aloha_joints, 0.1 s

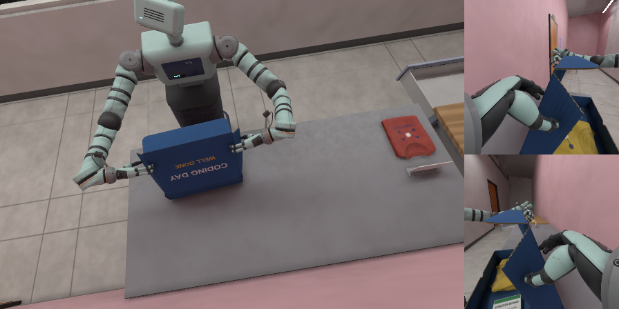R joints 79 40 -13 40 158 -132 23, 590 -195 1074, -53 53 -67, 51 82 24, 54, tips 13 6 105, 17 73 105, 3 73 105. L joints 66 52 -21 69 153 -101 20, 563 187 1073, -43 -61 -66, -64 73 -25, 54, tips 13 -6 105, 18 -73 106, 3 -73 105. Torso joints 207. Base. Camera 970 146 1889, -40 1 -92, 17 98 -6
[1.149, 0.900, -0.361, 1.199, 2.678, -1.766, 0.344, 0.68, 0.013, -0.006, 0.105, 0.018, -0.073, 0.106, 0.003, -0.073, 0.105, 1.373, 0.693, -0.232, 0.697, 2.758, -2.298, 0.404, 0.68, 0.013, 0.006, 0.105, 0.017, 0.073, 0.105, 0.003, 0.073, 0.105, 0.207, 0.000, 0.000, 0.000]

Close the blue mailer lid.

[1.149, 0.900, -0.361, 1.200, 2.678, -1.765, 0.344, 0.68, 0.013, -0.006, 0.105, 0.018, -0.073, 0.106, 0.003, -0.072, 0.105, 1.361, 0.697, -0.230, 0.717, 2.760, -2.293, 0.409, 0.67, 0.013, 0.006, 0.105, 0.018, 0.071, 0.105, 0.003, 0.073, 0.105, 0.207, 0.000, 0.000, 0.000]
